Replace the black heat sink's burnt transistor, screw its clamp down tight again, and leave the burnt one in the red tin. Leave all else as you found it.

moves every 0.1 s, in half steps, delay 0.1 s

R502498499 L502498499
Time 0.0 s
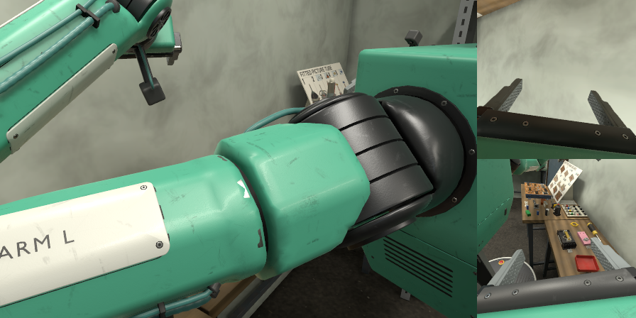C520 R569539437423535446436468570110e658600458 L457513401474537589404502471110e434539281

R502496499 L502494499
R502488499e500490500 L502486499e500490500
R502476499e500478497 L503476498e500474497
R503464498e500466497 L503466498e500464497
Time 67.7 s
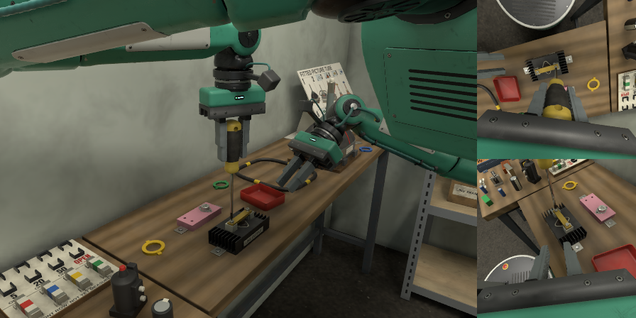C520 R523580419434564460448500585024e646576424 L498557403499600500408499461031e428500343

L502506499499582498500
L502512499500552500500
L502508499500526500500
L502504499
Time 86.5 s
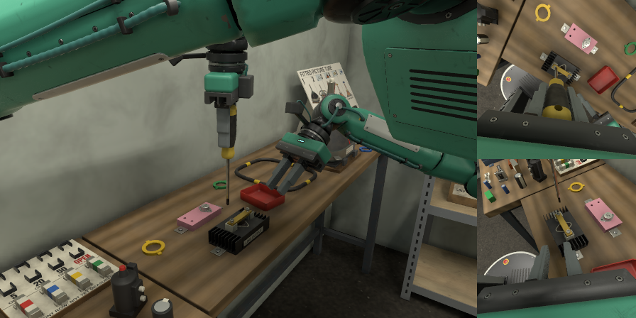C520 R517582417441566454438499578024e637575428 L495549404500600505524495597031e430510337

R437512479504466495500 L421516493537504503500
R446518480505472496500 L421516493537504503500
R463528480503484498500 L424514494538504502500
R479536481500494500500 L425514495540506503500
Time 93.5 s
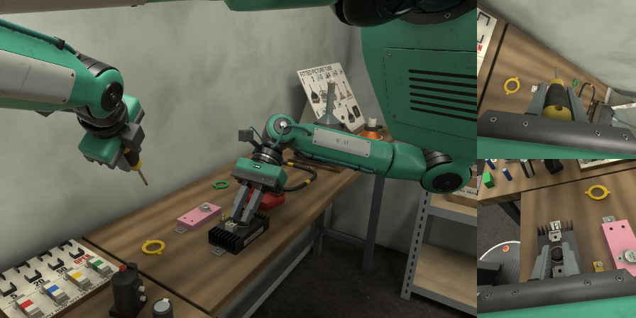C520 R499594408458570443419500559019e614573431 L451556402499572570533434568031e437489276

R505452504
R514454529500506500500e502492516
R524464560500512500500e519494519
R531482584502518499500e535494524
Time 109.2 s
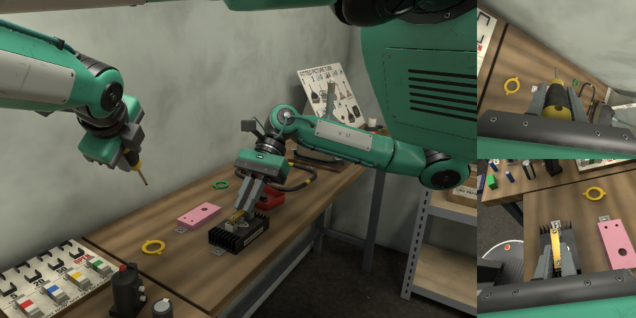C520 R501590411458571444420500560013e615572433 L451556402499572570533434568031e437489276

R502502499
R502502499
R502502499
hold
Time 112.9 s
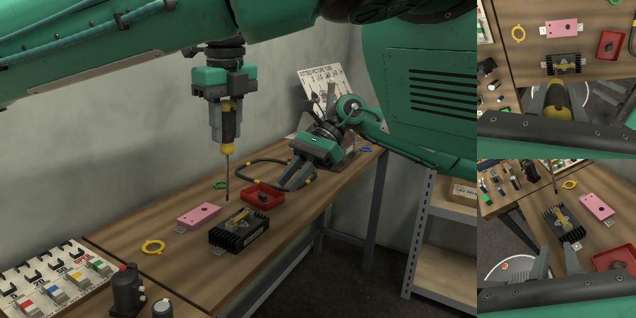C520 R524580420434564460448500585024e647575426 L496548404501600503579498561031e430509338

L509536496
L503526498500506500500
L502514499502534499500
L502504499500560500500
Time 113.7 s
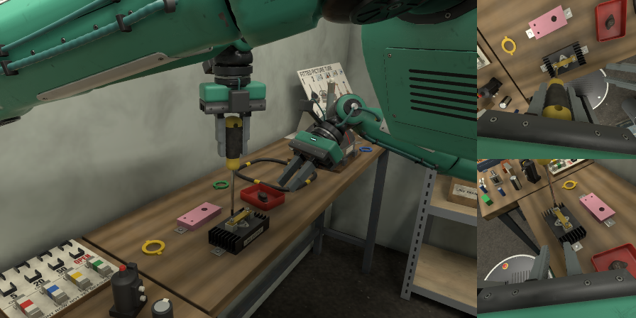C520 R524580420435564460448500585024e647575426 L498555404500600500595500532031e431512342

hold
hold
hold
L502496496
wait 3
L500506500
L500514500
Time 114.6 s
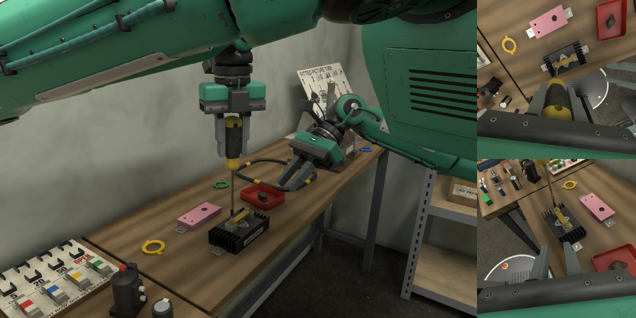C520 R524580420435564460448500585024e647575426 L498555404500600500595500533031e431512341

L500516500
L502514499500506500500
L502508499500540500500
L502508499498574501500e496486505
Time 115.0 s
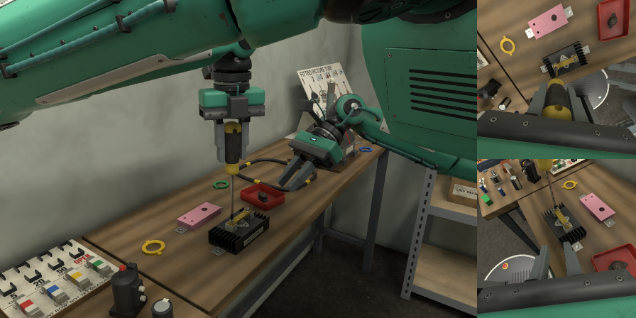C520 R524580420435564460448500585024e647575426 L498558404500600500595500531031e431513341

L502508499498590501500e495480506
L502508499500594500500
L502508499500596500500
L502506499500586500500
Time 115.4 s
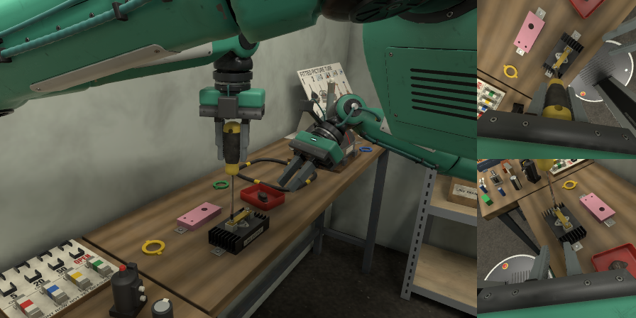C520 R524580420435564460448500585024e647575426 L498558404500600500596500471031e430509341

L502498499500542500500
L502492499501488502500
L502490499501444502500
L502492499501416502500
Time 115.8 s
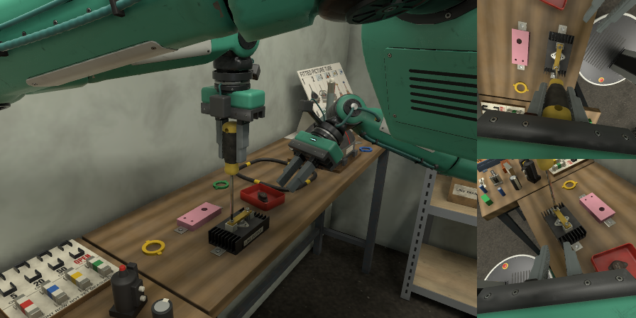C520 R524580420435564460448500585024e647575426 L498557404500600499583500444031e430508342

L502496499503406500500
L500496500503404500500e502510496
L499498498501404502500
L500498500501404502500
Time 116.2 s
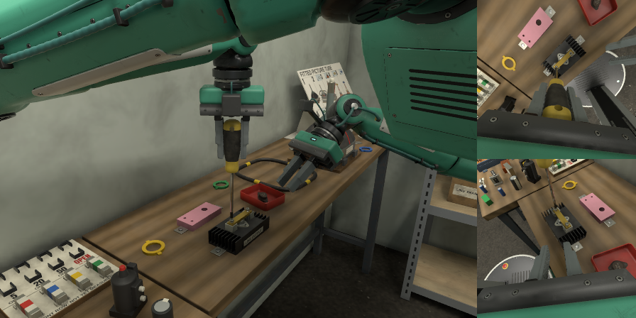C520 R524580420435564460448500585024e647575426 L498557404500600500600500507031e431511341

L502498499503404500500
L503500498502408499500
L502508499500428500500e503510498
L502514499500452500500e503510498
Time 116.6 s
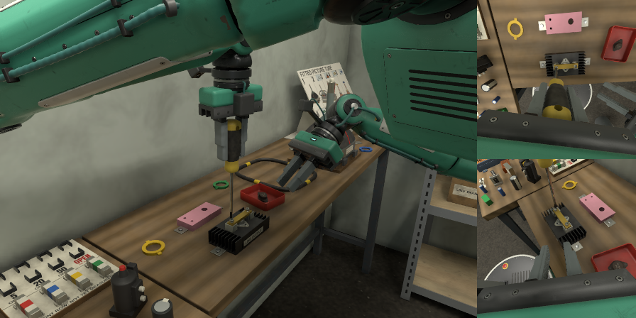C520 R524580420435564460448500585024e647575426 L498557404500600500572500569031e432514340

L502510499501476502500
hold
L502508499500498500500
hold
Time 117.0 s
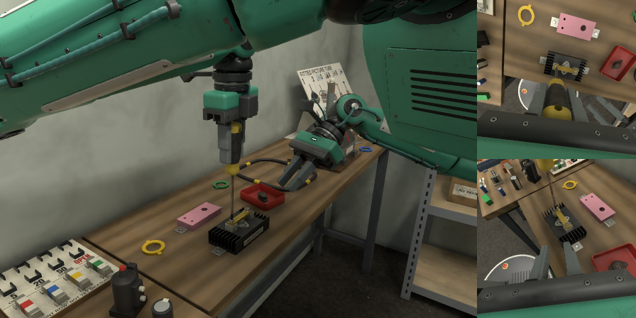C520 R524580420435564460448500585024e647575426 L498558404499600500554500584031e432515340

hold
L502508499500546500500
L502508499499590498500
L502508499499608498500
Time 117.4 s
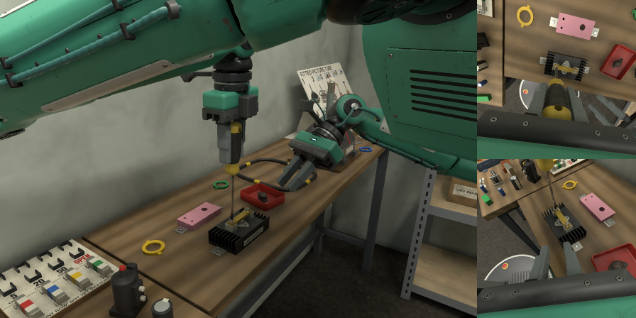C520 R524580420435564460448500585024e647575426 L498558404500600500563500577031e432515340

L502508499499610498500
L502508499500610500500e495478504
L503508498500610500500
L502508499500610500500
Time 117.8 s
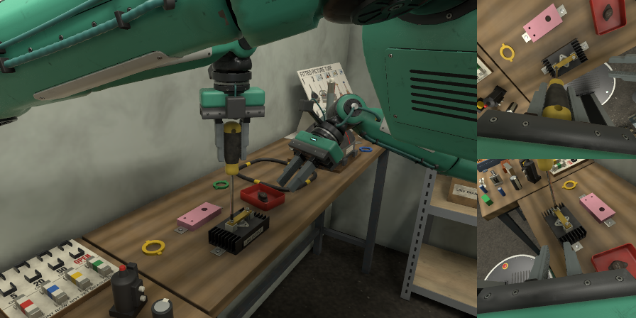C520 R524580420435564460448500585024e647575426 L498558404500600500600500510031e431511341

L502508499500610500500
L502508499500610500500
L502508499500610500500
L502508499500610500500
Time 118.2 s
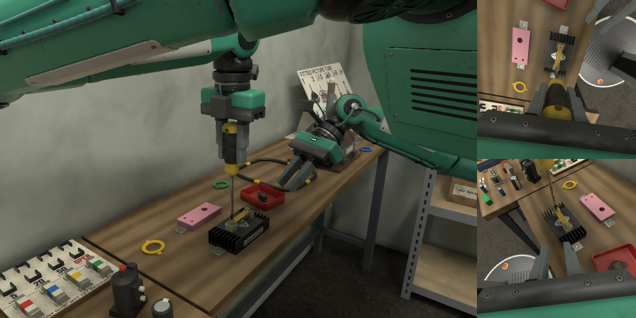C520 R524580420435564460448500585024e647575426 L498558404500600500576500435031e430507342

L502508499500610500500
L500508497500610500500e497482502
L500508497500610500500e497480502
L500508497500610500500e498486501
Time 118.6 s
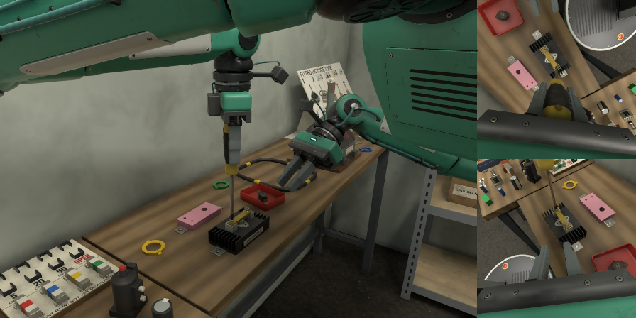C520 R524580420435564460448500585024e647575426 L498558404500600499507499400031e429504342

L500508497500610500500e498488501
L500508497500610500500e498488501
L499508498500610500500e498488501
L499508498500610500500e498486501
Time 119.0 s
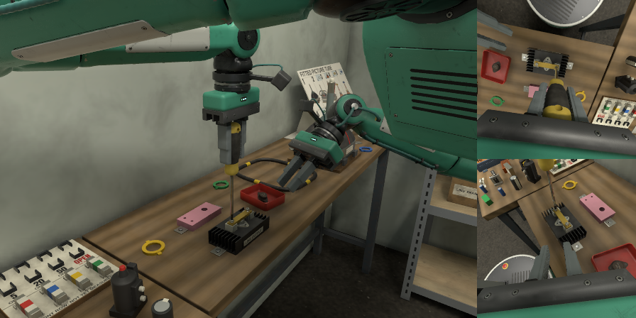C520 R524580420435564460448500585024e647575426 L498558404500600500434500425031e428500343

L499508498500612500500
L499508498500612500500
L499506498500600500500
L500498500500550500500
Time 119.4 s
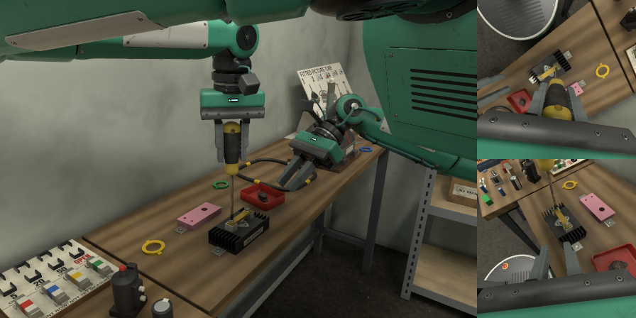C520 R524580420435564460448500585024e647575426 L498558403500600500400500496031e428496343

L502490499501492502500
L502490499501440502500
L503494498501406502500
L503498498501390502500e501508502
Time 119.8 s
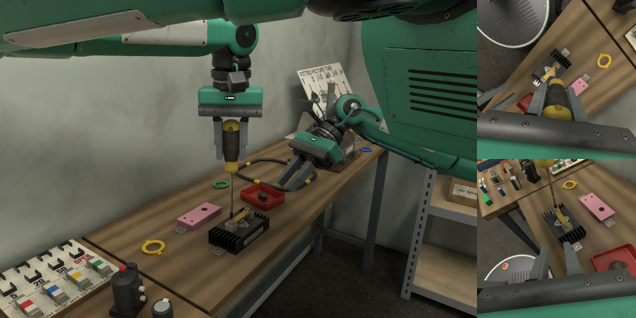C520 R524580420435564460448500585024e647575426 L498557404500600500400500498031e428496343

L504498499501388502500
L506498501501388502500
L503498500501388502500
L503498500503388500500
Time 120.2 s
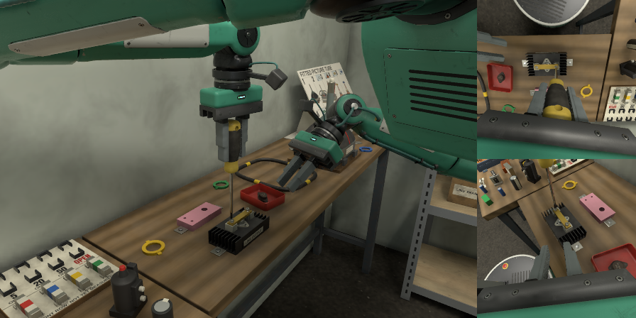C520 R524580420435564460448500585024e647575426 L498557404500600500434500425031e428499343

L503498500503388500500
L503498500501388502500e501510502
L503498500500388500500
L503498500500388500500
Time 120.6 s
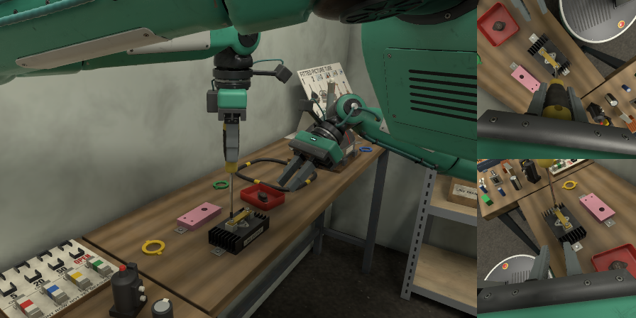C520 R524580420435564460448500585024e647575426 L498557404500600500511500401031e429502343

L502500499501388502500
L500498500501388502500
L500498500503388500500e504516495
L502498499503390500500
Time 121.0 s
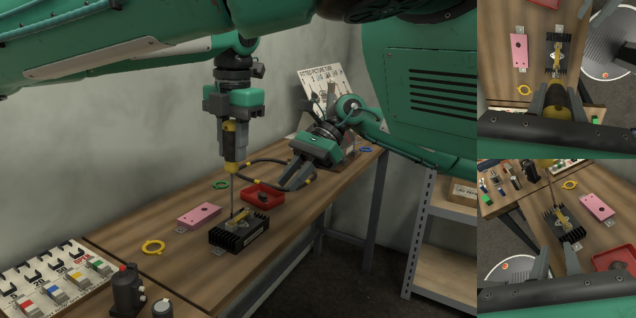C520 R524580420435564460448500585024e647575426 L498557404500600499581500441031e430506342

L502498499501390502500
L502498499501388502500e504516499
L500498500501388502500
L500498497503388500500
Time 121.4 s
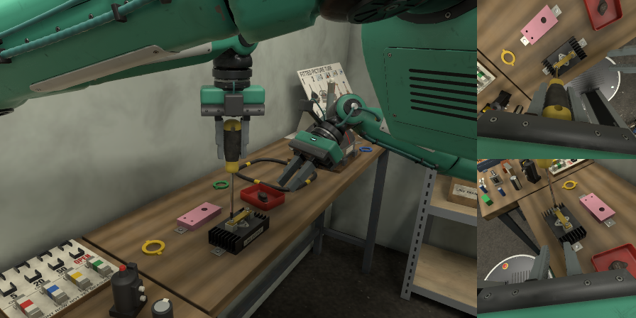C520 R524580420435564460448500585024e647575426 L498557404500600500598500520031e431510342

L500500497503388500500e504516495
L500498497501388502500
L502500499501392502500
L502508499503418500500
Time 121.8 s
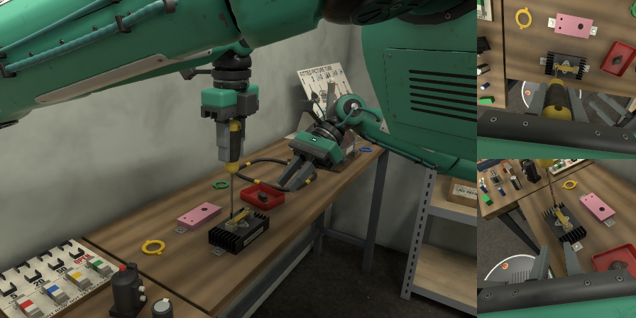C520 R524580420435564460448500585024e647575426 L497557404500600500552500586031e431513341

L503514498500448500500
L500510497500474500500
hold
hold
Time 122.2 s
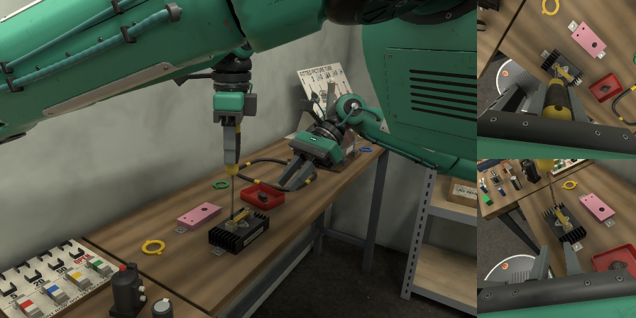C520 R524580420435564460448500585024e647575426 L498558404500600500510500599031e432517340

L502508499
L502508499498508501500
L502508499500546500500e497486502
L502508499500588500500
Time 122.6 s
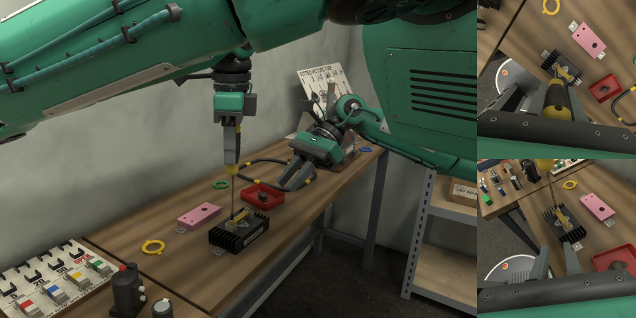C520 R524580420435564460448500585024e647575426 L498558404500600500511500599031e432517340

L502508499497608500500
L500508500497612500500
L502508499497612500500
L502508499500612500500
